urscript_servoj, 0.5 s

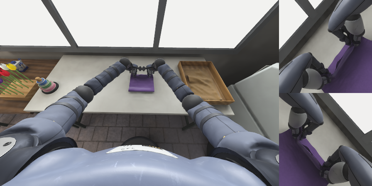R joints 48 5 -41 56 27 -58 9, 684 -47 32, -4 -1 -100, 93 37 -4, 0, tips 15 38 125, 19 51 126, 4 51 127, -12 46 121, -27 49 109. L joints 52 14 -56 60 37 -55 19, 683 79 32, -3 0 -100, -94 33 3, 0, tips 15 -39 125, 21 -51 126, 3 -50 125, -12 -47 122, -28 -49 109. Torso joints 722. Base. Head 3 58. Camera 119 4 639, 53 3 -85, 6 -100 0
servoj([0.8333, 0.0857, -0.7140, 0.9706, 0.4697, -1.0210, 0.1628]) # right
rq_move(255) # right
set_thumb([0.015, 0.038, 0.125]) # right
set_index([0.019, 0.051, 0.126]) # right
set_middle([0.004, 0.051, 0.127]) # right
set_ring([-0.012, 0.046, 0.121]) # right
set_little([-0.027, 0.049, 0.109]) # right
servoj([0.9084, 0.2501, -0.9755, 1.0425, 0.6489, -0.9534, 0.3361]) # left
rq_move(255) # left
set_thumb([0.015, -0.039, 0.125]) # left
set_index([0.021, -0.051, 0.126]) # left
set_middle([0.003, -0.050, 0.125]) # left
set_ring([-0.012, -0.047, 0.122]) # left
set_little([-0.028, -0.049, 0.109]) # left
set_torso([0.722])
set_base([0.000, 0.000, 0.0000])
set_head([0.0576, 1.0115])

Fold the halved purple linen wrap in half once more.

servoj([0.8982, 0.0277, -0.7128, 0.7824, 0.4947, -0.9802, 0.1050]) # right
set_thumb([0.017, 0.058, 0.118]) # right
set_index([0.019, 0.038, 0.121]) # right
set_middle([0.004, 0.044, 0.123]) # right
servoj([0.9503, 0.1858, -0.9777, 0.8778, 0.6963, -0.9354, 0.2521]) # left
set_thumb([0.017, -0.061, 0.117]) # left
set_index([0.020, -0.039, 0.121]) # left
set_middle([0.004, -0.044, 0.122]) # left
set_little([-0.028, -0.050, 0.109]) # left
set_head([0.0554, 1.0105])
